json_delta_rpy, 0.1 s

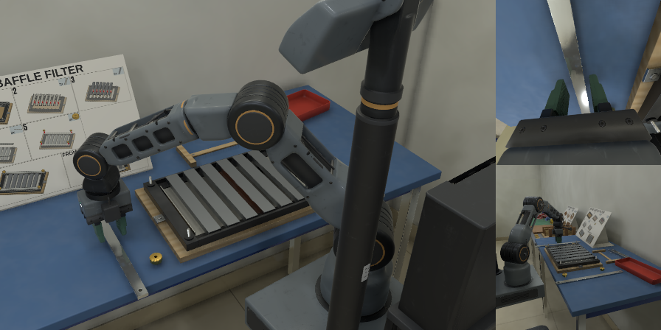R 433 368 18, 0 0 -100, -9 -100 0, 36. Base. Camera -434 637 766, 67 -49 -56, -58 -81 1

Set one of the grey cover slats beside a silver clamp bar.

{"arm": {"position": {"x": -0.8, "y": -8.2, "z": 19.2}}}
